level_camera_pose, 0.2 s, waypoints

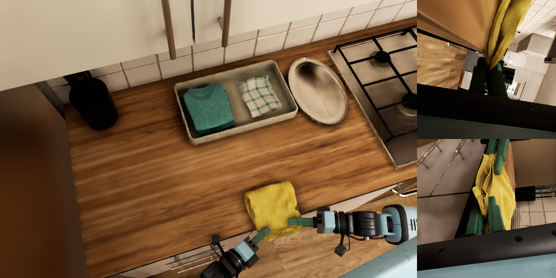R 268 1025 191, -96 28 8, -28 -96 2, 8. L 180 1026 162, 74 20 64, 16 -98 13, 6. Base. Camera 1944, 0 91 42, 100 -1 0
R567756298404528508472404502008 L545757290574520564516402513006 B500500500

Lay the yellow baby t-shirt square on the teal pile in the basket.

R567757298405529507471404503005 L545756290574521564516402515004
